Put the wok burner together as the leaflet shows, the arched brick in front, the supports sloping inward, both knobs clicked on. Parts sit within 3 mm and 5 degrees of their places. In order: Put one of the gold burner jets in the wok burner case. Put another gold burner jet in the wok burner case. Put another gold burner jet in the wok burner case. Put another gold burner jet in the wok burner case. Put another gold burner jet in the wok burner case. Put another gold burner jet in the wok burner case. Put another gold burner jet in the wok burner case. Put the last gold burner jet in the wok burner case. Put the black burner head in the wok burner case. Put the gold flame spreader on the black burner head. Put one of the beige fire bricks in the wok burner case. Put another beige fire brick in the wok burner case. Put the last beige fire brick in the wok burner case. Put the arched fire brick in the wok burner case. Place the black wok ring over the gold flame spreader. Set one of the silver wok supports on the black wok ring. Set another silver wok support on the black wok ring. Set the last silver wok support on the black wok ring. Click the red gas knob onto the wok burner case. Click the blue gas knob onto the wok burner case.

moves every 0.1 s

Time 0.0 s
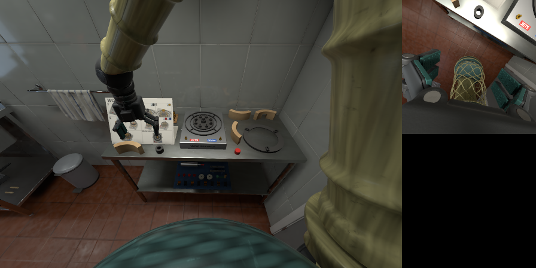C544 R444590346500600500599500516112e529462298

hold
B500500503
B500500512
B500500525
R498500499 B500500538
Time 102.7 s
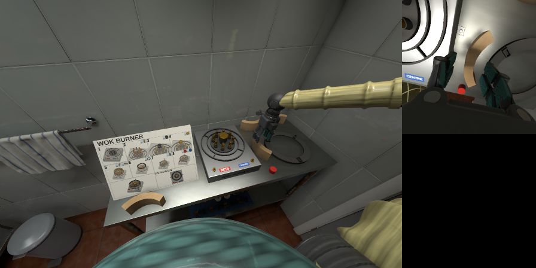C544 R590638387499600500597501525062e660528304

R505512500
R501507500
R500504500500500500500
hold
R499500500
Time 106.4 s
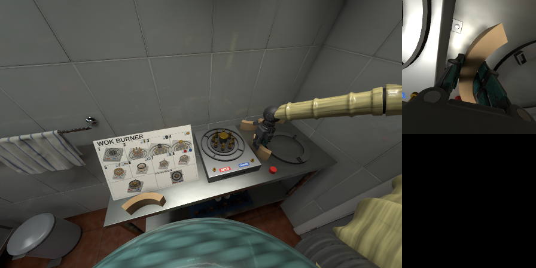C544 R591654387500600500596501526030e658532310

R496470501e502491491
R492454502e502486488
R485444506501501499500e494479493
R476444511500502499500e486474501
R470452513500510500500
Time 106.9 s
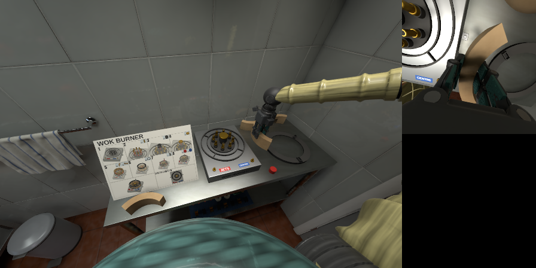C544 R585632389500600500597500525030e656523307

R469464514500521500500
R470472515500529500500e471472517
R469478515500533500500e469475518
R468482515501533500500e466475518
R466484515501533500500e464476518
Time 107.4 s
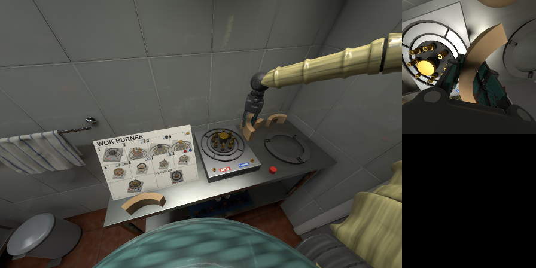C544 R567618398500600500594500466030e640509316

R465486516500533500500e461477520
R464489516500533500500e459479520
R465492516501533500500e458481518
R465494516501533500500e457483518
R465496516500533500500e455485518
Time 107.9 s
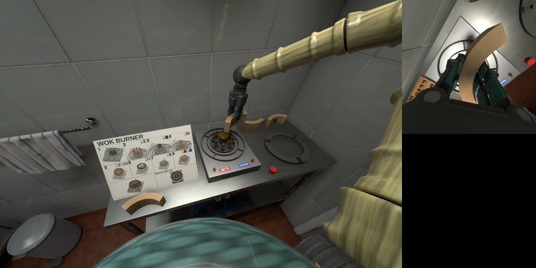C544 R548615408500600500556500417030e617498327

R465499516500532500500e454488518
R464508517500526500500e455496522
R462520519501515500500e458506527
R468530516501506500500e465514528
R479533510500501500500e477517523
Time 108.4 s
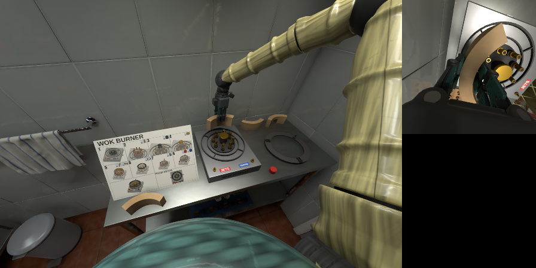C544 R530626417500600500525500403030e595498339

R490528504e487516517
R497520500e494511510
R499512499e497507506
R499506499
R500502500
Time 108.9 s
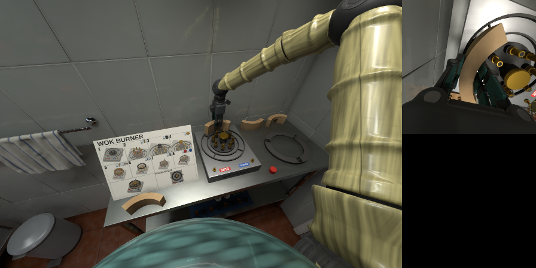C544 R528635417500600500526500403030e590504345

hold
R501498499
R501497499
hold
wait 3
R501499499
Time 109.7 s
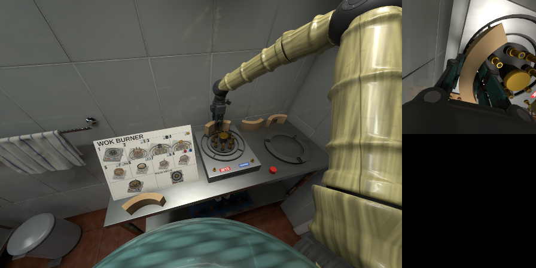C544 R529635417500600500526500403030e590504345

R502500499
R502502500
R501503500
R500504499
R499504499
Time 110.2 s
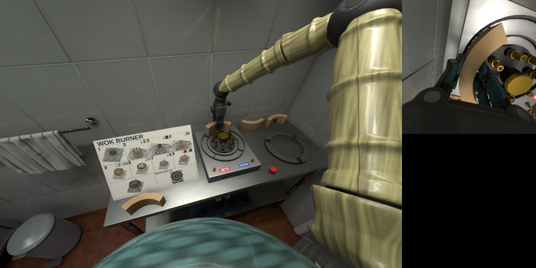C544 R529638417500600500526500403030e590505346

R499503499
R500501499
R500499499
hold
hold
R499499500500500500521
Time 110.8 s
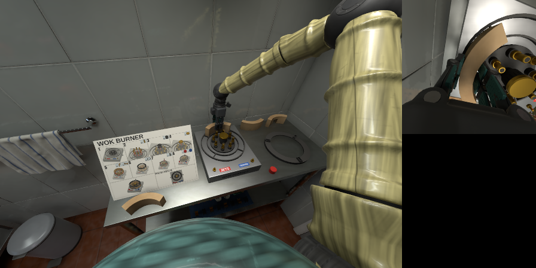C544 R529639417500600500526500403030e590505346

hold
R500499499
hold
R500496499
R500488500e504496496
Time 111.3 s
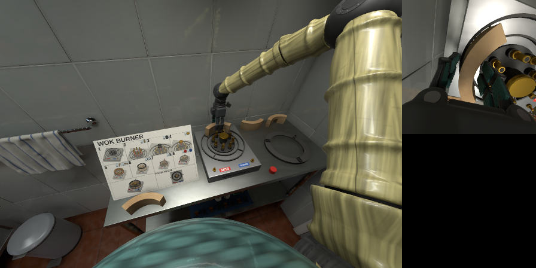C544 R529639417500600500526500403051e590505346

R501479500e507492492
R505472501e509490489
R515474505e514492489
R531483510500501500500e522499491
R546494515500502500500e528506493
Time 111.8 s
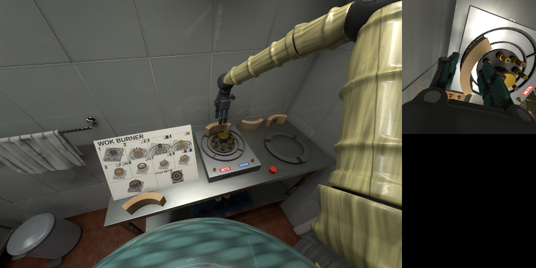C543 R537627420500600500525500403051e598501341

R555503518500503500500e530512495
R558507520500503500500e530515496
R559508519500503499500e529516496
R559507519500504499500e528516496
R560507519500504500500e526517496
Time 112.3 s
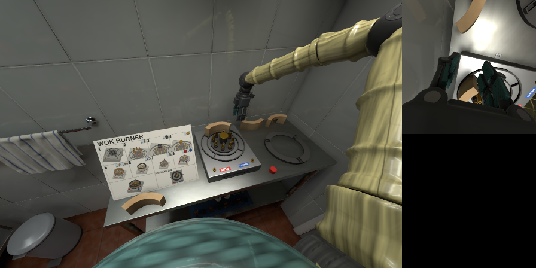C544 R568630430500600500520500402051e614510338

R558508518500503500500e524518497
R554509517500503499500e520518498
R547510515501503499500e516517500
R536513512e511516502
R523515508e506513504
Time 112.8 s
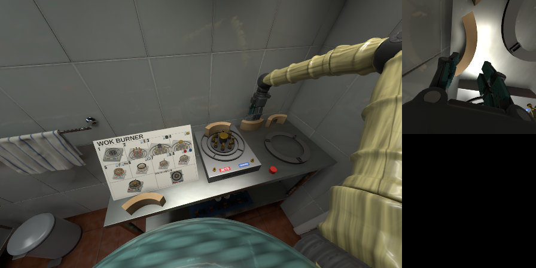C544 R595636439499600500515500401051e624519338

R511515504e502510505
R503511501e500506504
R500507499
R499503500
R499501500
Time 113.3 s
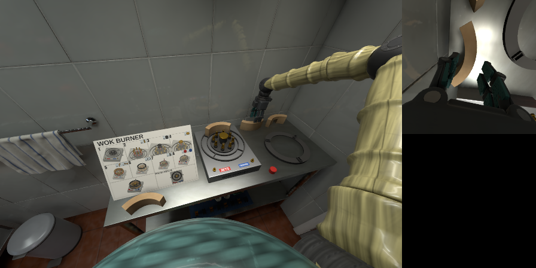C544 R599642440500600500515500401051e625523340

hold
R498499500
hold
hold
hold
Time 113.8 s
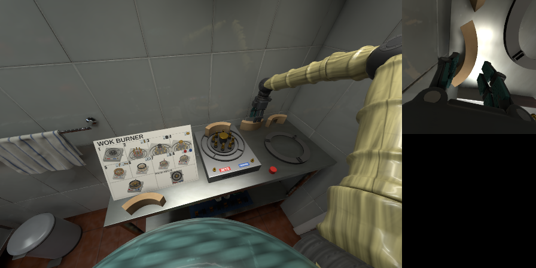C544 R598642440500600500515500401051e625523340

hold
hold
R501499499
hold
R501499499
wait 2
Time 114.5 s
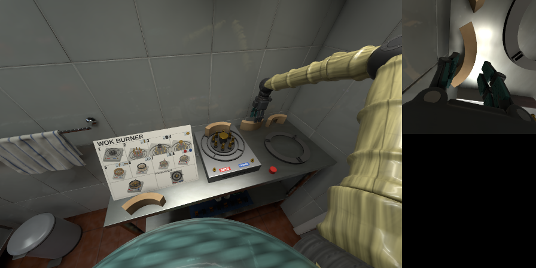C544 R599642440500600500515500401051e625523339

hold
R499506499
R499512499
R499518499
R499520500
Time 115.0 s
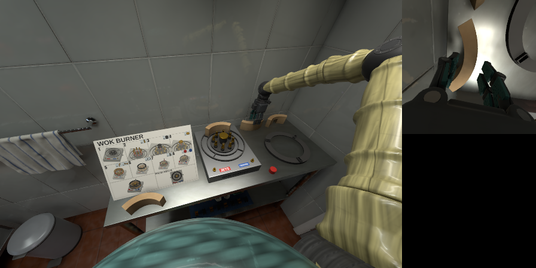C544 R599648440500600500515500401051e624525341

R500520499e500512506
R500517500500500500500e501511505
R500512499e500508504
R499507500e499504502
R499503499e500502501
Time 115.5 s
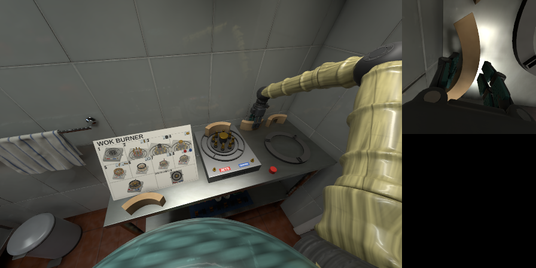C544 R599655440500600500515500401051e624529343

hold
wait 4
R499499500
hold
R499500500
R499500500
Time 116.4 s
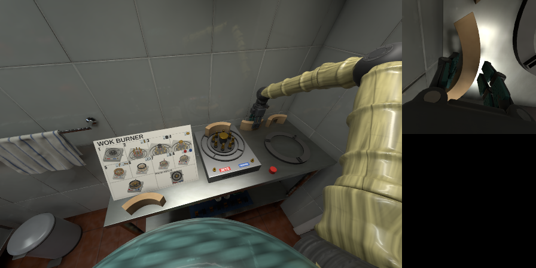C544 R599655440500600500515500401051e624529343

hold
R499499500500500500460
R499499499500500500460
R500499499500500500460
R500499500500500500463
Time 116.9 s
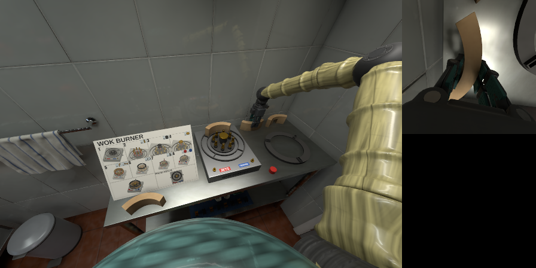C544 R598655440500600500515500401030e624529343

hold
hold
R500498500
R499491499
R498480498
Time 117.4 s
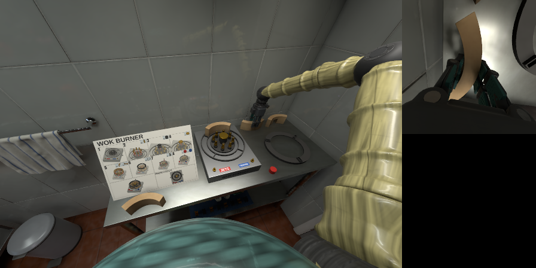C544 R598654439500600500515500401030e624529343

R493466493e503480488
R488455487501499500500e505474483
R484458482500492500500e506475482
R480467479500484500500e507480483
R481479479500477500500e509487485
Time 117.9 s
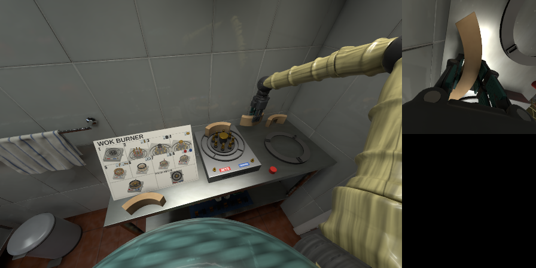C544 R591636431500600500531500405030e627517335

R482484479500471500500e511494487
R482487478500468500500e513497488
R481489478500468500500e512499489
R480491478500468500500e511500491
R481493477500468500500e511501491
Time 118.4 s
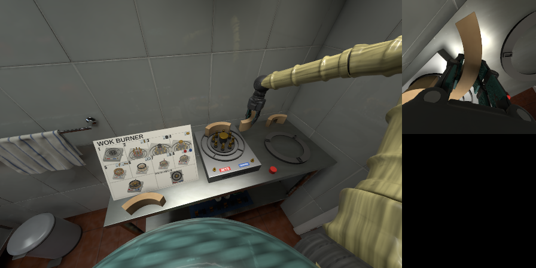C544 R582631420501600500579500439030e633516328

R481494478500468500500e510501492
R481495477500468500500
R480494478500468501500
R480494478499468501500e508503494
R481495478499469500500e508505495
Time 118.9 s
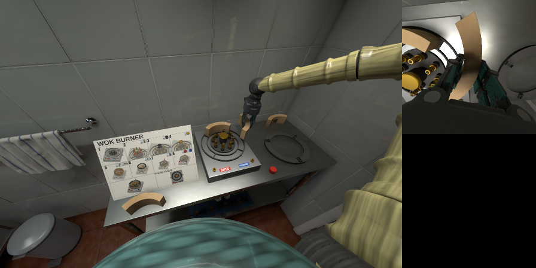C544 R572630408500600500600500496030e637516325

R481496477500470500500e507504496
R481501477500477500500
R481505478500486500500
R487509485500494500500
R493509492
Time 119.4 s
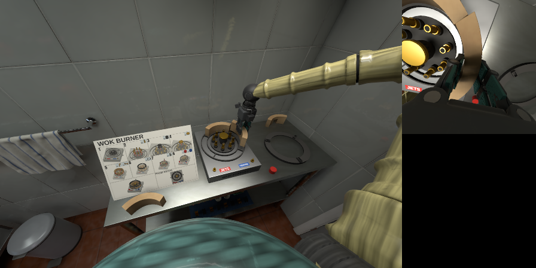C544 R564633398501600500597499526030e638516324

R498507497500500501500
R500503499
R500500499
hold
hold
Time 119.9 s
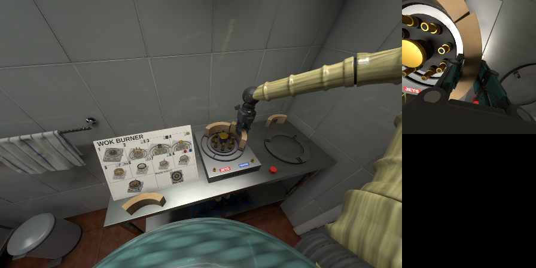C544 R563636398500600500597500526030e638517325

R499497500
hold
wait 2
R499499498
R498501497
R498503498e501505502
